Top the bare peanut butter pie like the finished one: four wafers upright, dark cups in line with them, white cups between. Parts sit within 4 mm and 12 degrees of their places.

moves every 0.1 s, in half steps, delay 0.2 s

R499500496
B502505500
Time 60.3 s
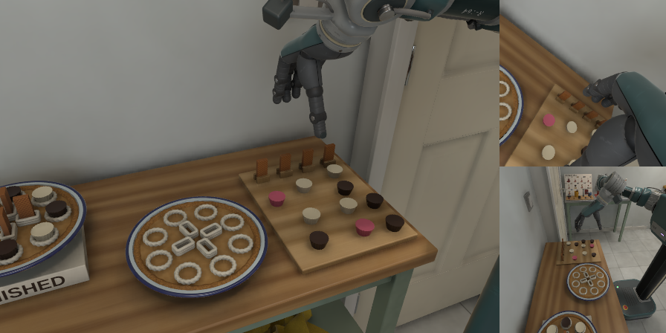C534 R518572387500600500459500591096t515488623i521606624m504606625r487607622l472604602e607541387

B505517501
B509531501
B511538502
B510534502
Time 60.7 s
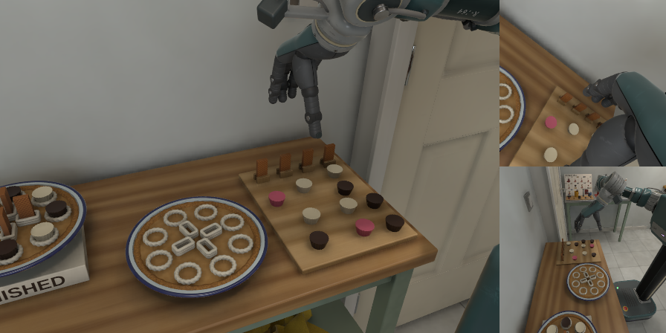C534 R515572387499600500459500591096t515488623i521606624m504606625r487607622l472604602e604541387

B506520501
R512496500
hold
hold
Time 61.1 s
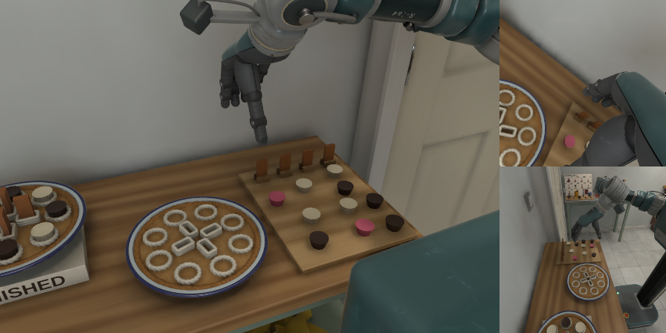C534 R499573384500600500459500591096t515488623i521606624m504606625r487607622l472604602e589541385

hold
hold
hold
hold
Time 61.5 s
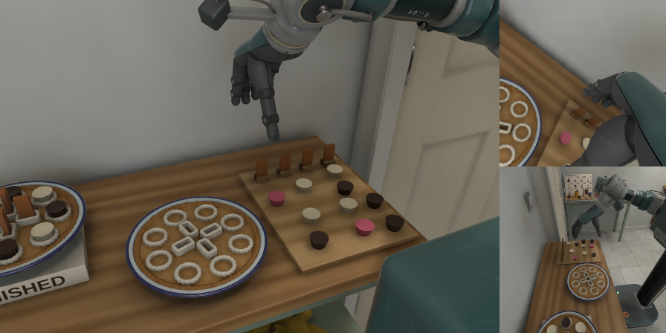C534 R502572385499600500459500591096t515488623i521606624m504606625r487607622l472604602e591541385

hold
hold
hold
Rm500498500
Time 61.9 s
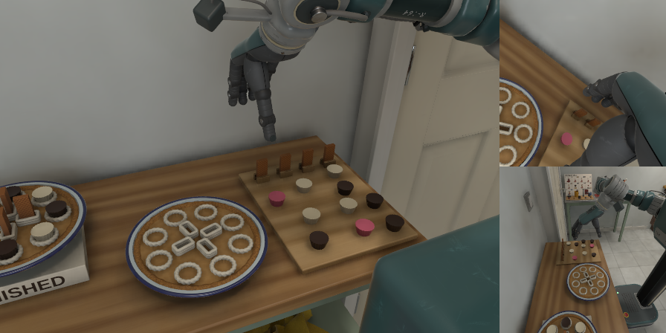C534 R502572385500600500459500591096t515488623i521606624m504606625r487607622l472604602e590541385

Ri498500500m500481499r500489501l500498501
Ri496500500m500456485r500458494l502476507
Ri495500500m502445462r502437467l506446496
Rm502460457r503450448l507439468
Ri498500500m502483470l505462455
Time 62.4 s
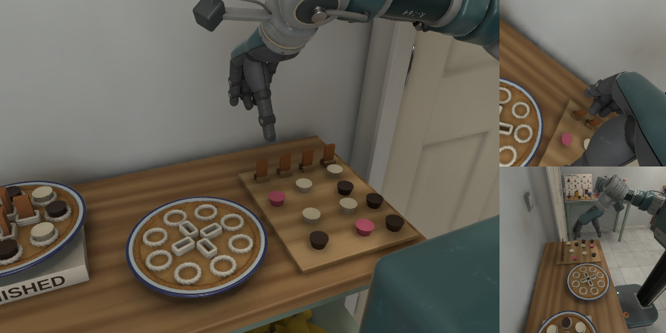C534 R501572385500600500459500591085t515488623i518605624m504572617r487576620l473588608e590541385

Rm501496487l501489465
Rm500499494l500500486
Ri500499500m500500495r500501495l500501494
R500502502t500506501i500494501
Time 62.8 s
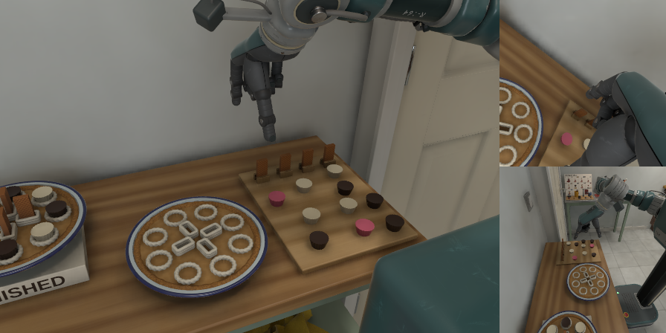C534 R501572385500600500459500591072t515488623i515605624m506544578r490539571l478538564e590541385

R501508508t500511501i500489501
R502514516t500512501i500486501
R501516522t500513500i500486500
R502518528502500500500t500513500i500487500
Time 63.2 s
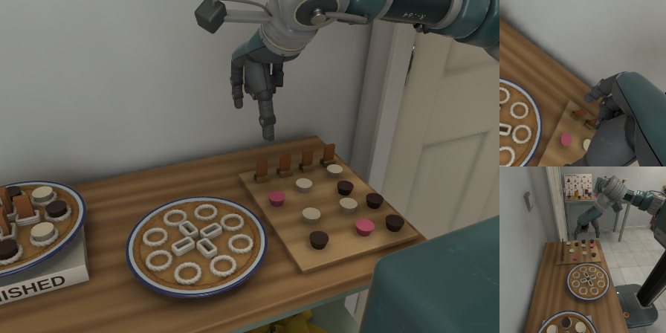C534 R502574386500600500459500591059t515496624i516596625m506544574r490540566l478539560e591541385

R504524534t500513500i500487500
R505530542502500502500t500513500i500488500
R506534550t500511500i500490500
R505536554504500499500t500509500i500495500
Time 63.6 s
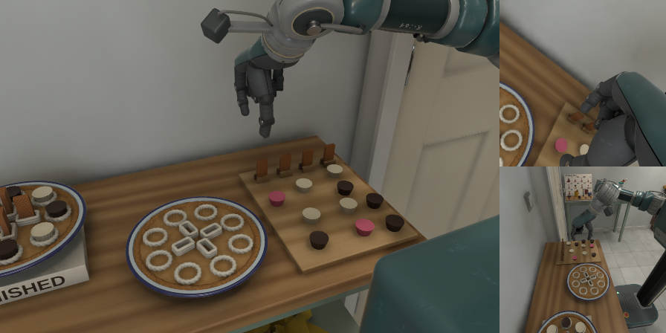C534 R503578394500600500459499591034t515512624i516579625m506544574r490540566l479539560e593544386

R505538554t500502500i500496500
R505540554502500502500t501516496i502481495m500500498r500500498l501501498
R507540554502500502500t500502500i499499500m500500501r500500499l500501500
R509542551504500501500t501511498i501491498m500500499r500500499l500500499
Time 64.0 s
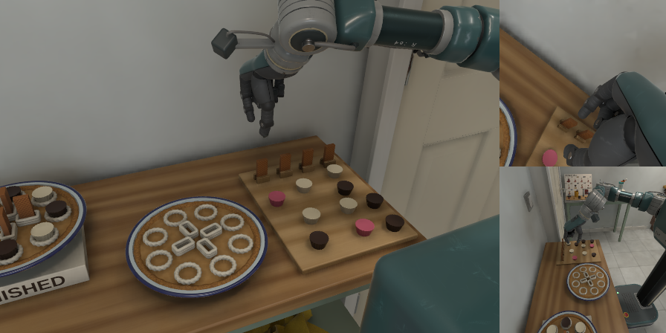C534 R504587406499600502459498591021t515521624i516570625m506544574r490540566l479539560e597550386

R506546550t499494501i498510502m500500501r500500501l500500501
R504548546t499495501
R504548544502500502500
R505548536t500497501
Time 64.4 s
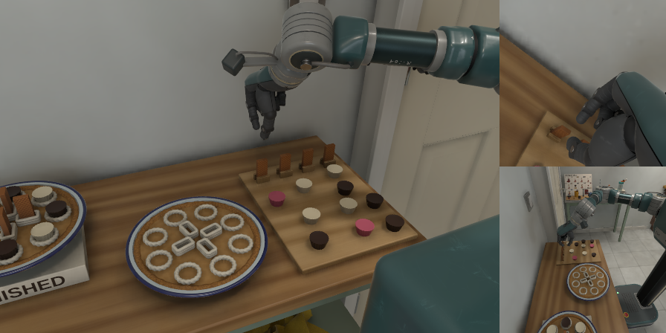C534 R505597418499600503459496591012t515528623i516566625m506544574r490540566l479539559e599555386

R505546526
R502538516504500499500
R501534510
R499528504
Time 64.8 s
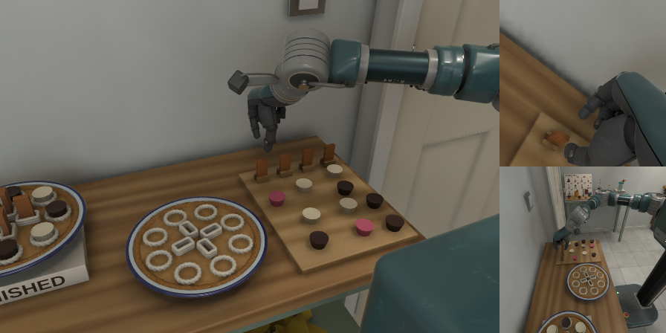C534 R506607426498600504459495591020t515523625i515571625m506544574r490540566l479539560e600560386

R500524502
R500514500
R500504498
hold
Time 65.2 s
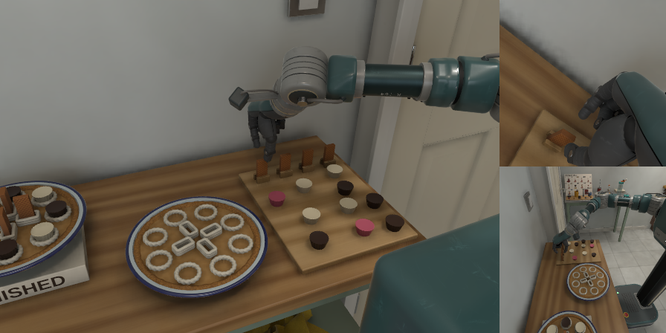C534 R506613427498600505459494591020t515523625i515571625m506544574r490540566l479539560e600564386

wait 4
R498496496
hold
hold
R499502496t500502500
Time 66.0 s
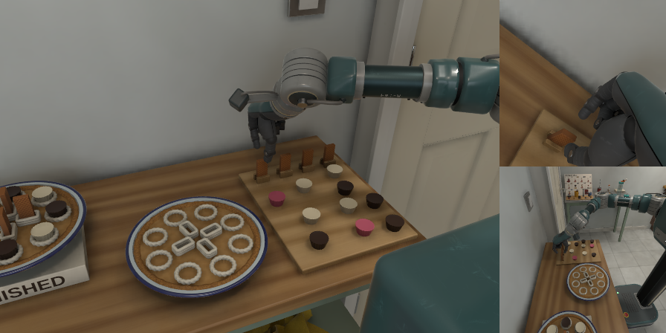C534 R506613427498600505459494591020t515523625i515571625m506544574r490540566l479539560e600564386

R499514496500502502500t500507500i500496500
R499526496500504502500
R499528496t500506500i500495500
R499526496t500505500i500495500
R500518498t500504500i500495500
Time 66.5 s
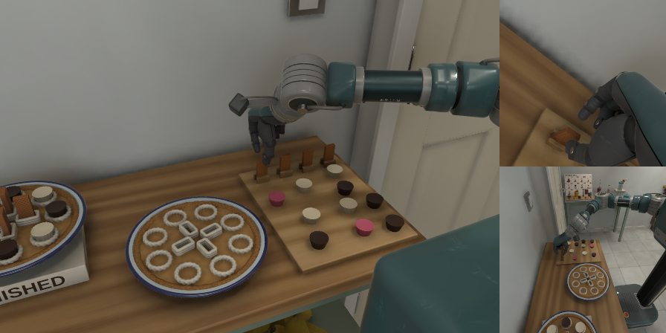C534 R506616427497600505460494592013t515528625i515568625m506543574r490540566l479539560e600565386

R500510498t500505500i500495500
R499504496t500505500i501495500
Rt500505500i501495500
Ri501495500
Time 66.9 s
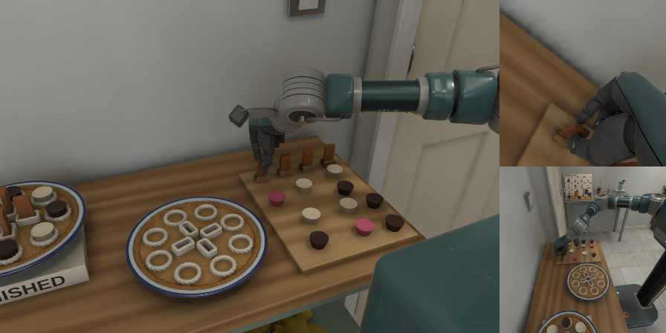C534 R506620427497600505461494592005t515533625i515563625m506543574r490540566l479539560e599567386

Rt500502499i500498499
R500494498t500507498i500494498m500500499r500500499l500500499
R500476498t501511496i501491497m500500497r500500497l500500497
R497452494t501512496i502490497l501500497
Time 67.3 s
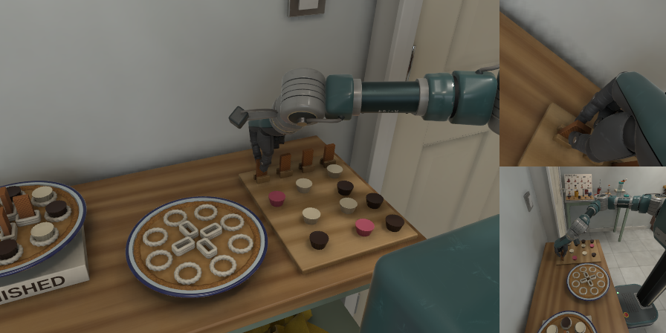C534 R506620427497600505461494592000t515537625i516558626m506544574r490540566l479539560e599567386

R487438479502496500500m500500497r500500497
R475434459500492500500i502490496m500500497r500500497l501501498
R461454432500488500500m500500497l500500498
R451476413500486500500m500500497r500500497l500500498
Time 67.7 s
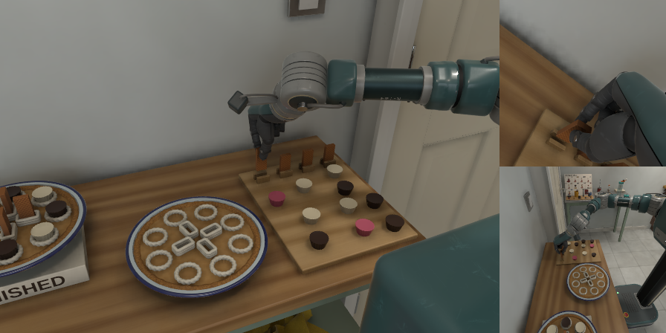C534 R505612426497600506460493591000t515539624i516557625m506544571r490540563l479539557e599564386

R446490404500486500500i501490497m500500497r500500497l500500498
R443496402500488500500
R443500402500488498500m500500497r500501497l500501498
R446500404500488498500
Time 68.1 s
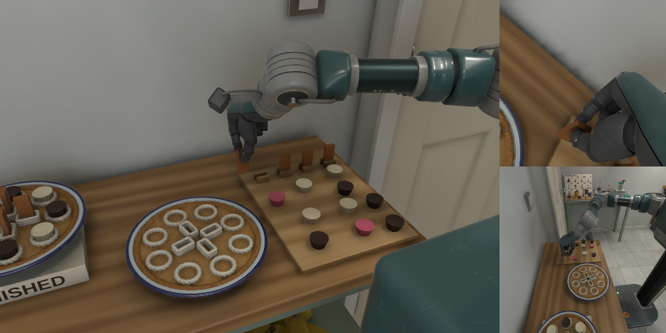C534 R496605409496600506451493587000t515539624i517557625m506544567r490540560l479540554e593561387

R446502404500486500500
R446506404498486500500m500501498r499501499l500501499
R453510415498488500500
R461512430500490500500
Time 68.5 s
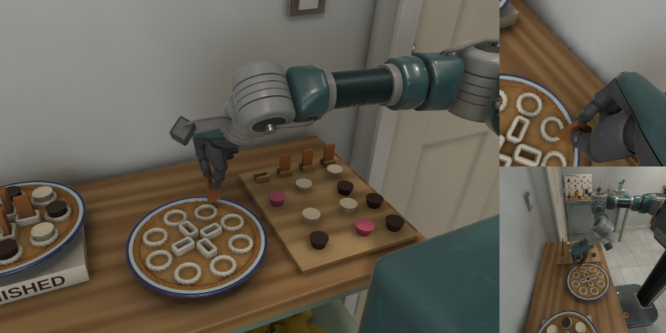C534 R484605388496600506443493582000t515539624i516557625m506544565r491541557l479541552e581561387

R474514451500494500500r500502499
R482514468500496500500
R492510485
hold
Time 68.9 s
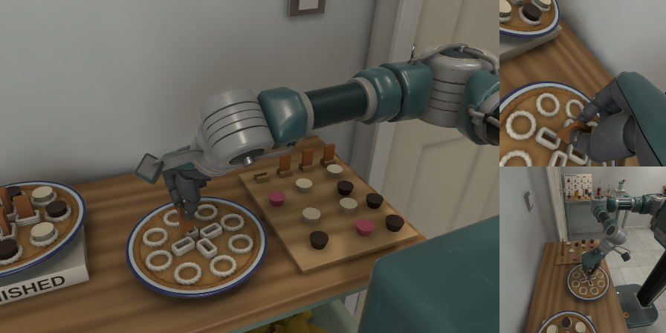C534 R476608373496600505437494578000t515539624i516557625m506545563r490542556l478542551e569562386

R500500498
hold
hold
R498506498504506501500
R498514498507510505500
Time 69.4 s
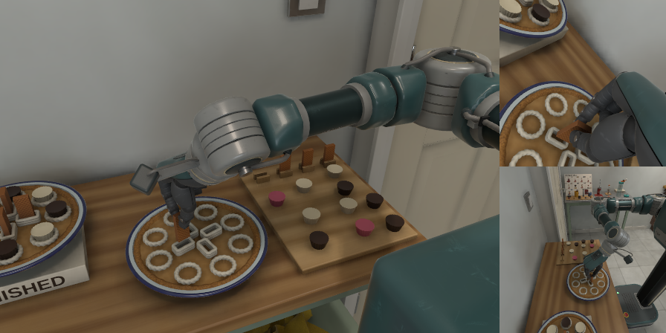C534 R475609372496600505437494577000t515539624i516557625m506545563r490543556l478542551e568563385

R498522498
R500524498502502502500
R500522498
R499516496
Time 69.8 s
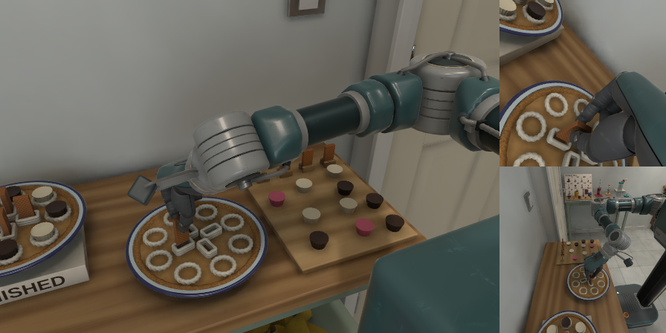C534 R474612372494600508440490580000t515539624i516557625m506545563r490543556l478542551e567565385

hold
hold
R500500498
hold
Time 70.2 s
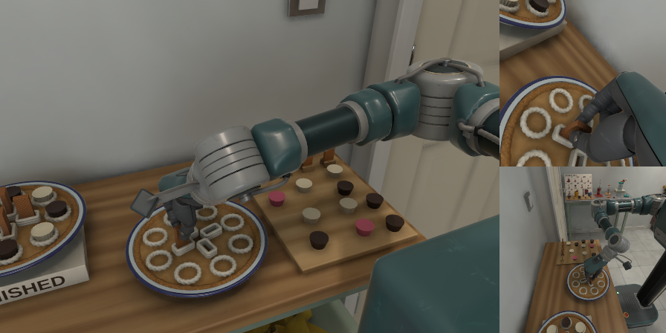C534 R474616372494600508441490580000t515539624i516557625m506545563r490543556l478542551e567566385

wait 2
Rt501505498i501495498
Rt499500500i500499500
R498500498t500499500i500501500
Rt500499500i500502500
Rt501498500i500502500
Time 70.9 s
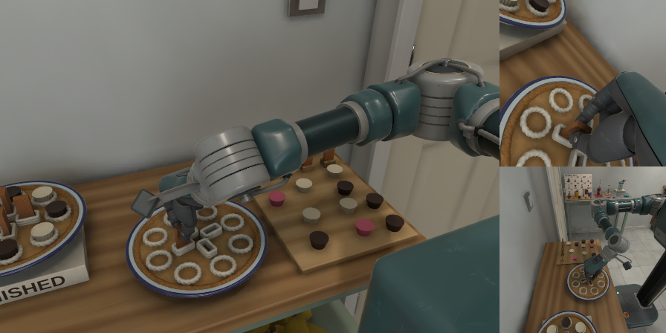C534 R474616372494599508441490580000t515538624i516558625m506545563r490543556l478542551e567567385

Rt500498500i499503500
Rt500492500i499506500m500498503r500498503l500499502
Ri499505500m500498505r500499503l501497503
Rm500499508r500498506l501498505
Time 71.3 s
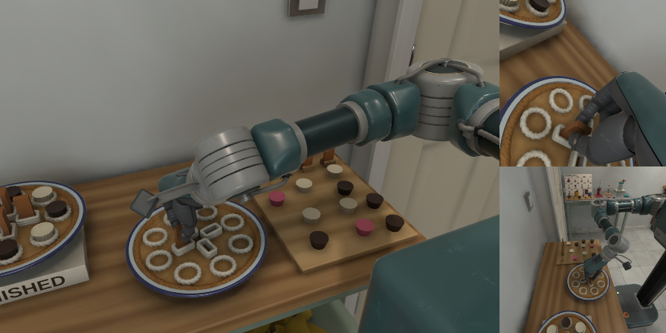C534 R474616372494599508441490580002t515535624i516560625m506545563r490543556l478542551e567567385

Rl500499503
Rm500500504l500500502
Rm500500502r500500502l500500502
Rm500500502r500500502
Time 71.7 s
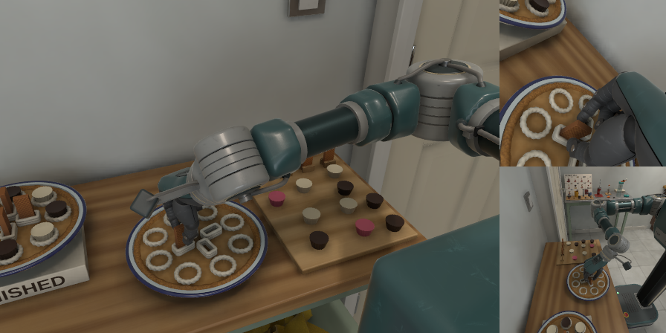C534 R474616372494599508441490580010t515529624i515565625m507543571r490541562l478539556e567567385

Rr500500502l501500502
Rm500501502r500500502l501500502
R500488498t500494500i500505500
R500468498i500506500r500499501l500500501
R507450507500502498500
R519442526500504498500
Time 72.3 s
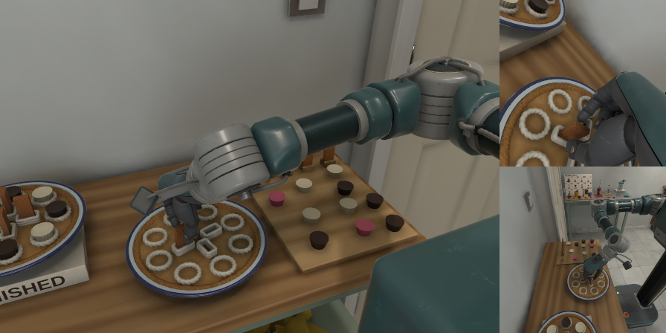C534 R474614372494599508440490580015t515526624i515568625m507544574r490541565l479539559e567566385

R537450550500508500500
R553468572498508500500
R563484583498508498500
R564494589500508498500
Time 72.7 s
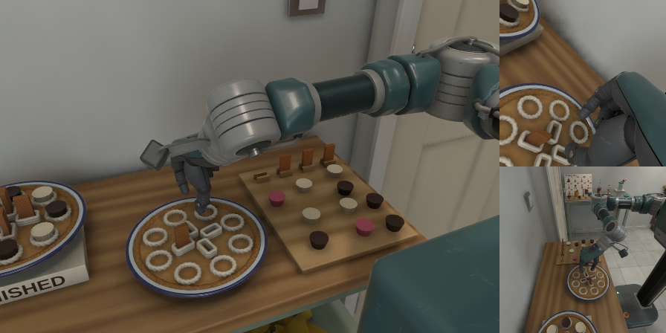C534 R480604380495600508444490582019t515523624i515571625m507544574r490540566l479539560e573560386

R563500587500508500500
R563500587500510500500
R563502587498510498500
R563504587498508498500
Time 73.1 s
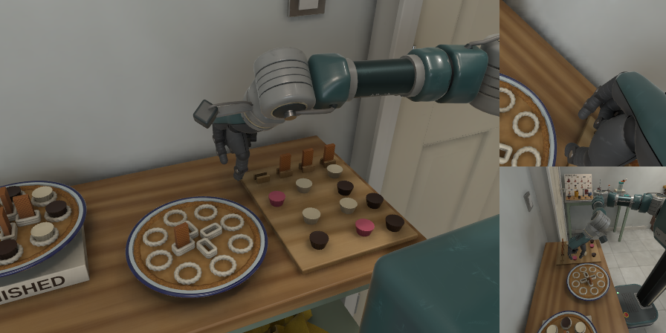C534 R494602400496600507449492585019t515523624i515571625m507544574r490540566l479539560e590558387

R563508587500508498500
R565514586500508500500
R558522577500508500500
R548532562500508498500
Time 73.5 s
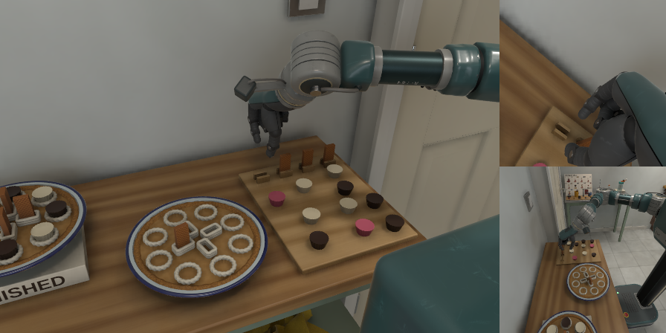C534 R508604419497600506454493589019t515523624i515571625m507544574r490540566l479539560e603559385

R532536542500506498500
R515532522
R505522505502502500500
R502510498
